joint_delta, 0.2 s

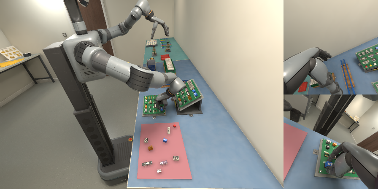R joints 55 57 -80 92 114 -72 -108, 442 -196 897, -1 0 -100, -78 62 1, 3, tips 16 32 123, 24 58 124, 6 45 63, -14 43 56. L joints 74 60 -45 123 66 -98 71, 552 95 1322, 0 0 -100, -100 0 0, 96, tips 17 13 122, 29 -106 123, 6 -107 125, -18 -107 121. Torso joints 802. Base. Camera 221 -877 1509, 11 82 -56, 97 -22 -12

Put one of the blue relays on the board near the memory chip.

R498500497506491509507497t502510497i499491496m500500500r500500500 B500500500
